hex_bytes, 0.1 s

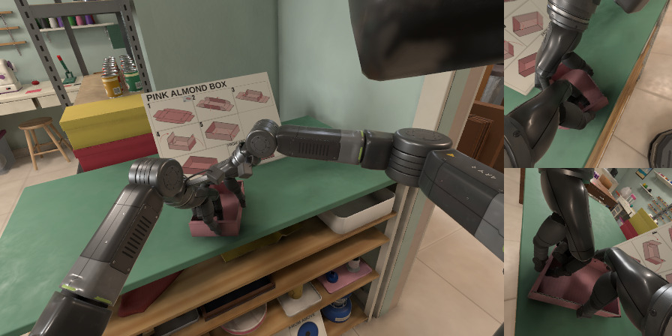R -115 439 550, -9 100 1, -97 -9 21, 96, tips 4 -13 121, 22 115 120, 6 111 124, -10 115 118, -27 99 105. L -110 446 465, 22 96 -16, -18 -12 -98, 0, tips 16 -39 124, 16 -55 123, 7 -45 63, -10 -42 56, -22 -41 51. Camera 1319, -4 52 85, 100 7 0

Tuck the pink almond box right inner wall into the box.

8048017FE80080080000C8008008008008008008008008008008008008008008007FA800810859800817FFF7F38668407F47A6840800800800800800800800800800
